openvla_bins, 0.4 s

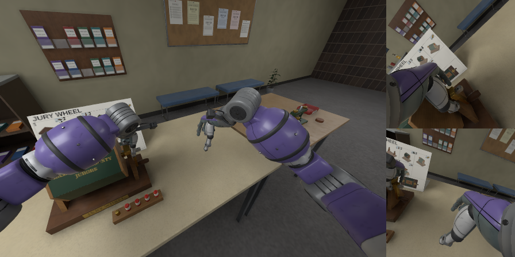R 35 44 505, -25 83 50, -28 -55 79, 48, tips 15 4 125, 15 91 125, 6 44 74, -10 41 66. L -253 86 549, -12 86 50, 47 49 -73, 30, tips 15 -15 125, 15 -78 125, 7 -43 73, -10 -40 65. Base. Head -15 35. Camera 1348, 0 -82 -57

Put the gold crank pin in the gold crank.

128 128 128 128 128 128 127 128 128 128 128 128 128 128 128 128 128 128 128 128 116 119 128 128 128 82 128 128 128 128 128 128 128 128 128 128 128 128 128 128 128 128 128
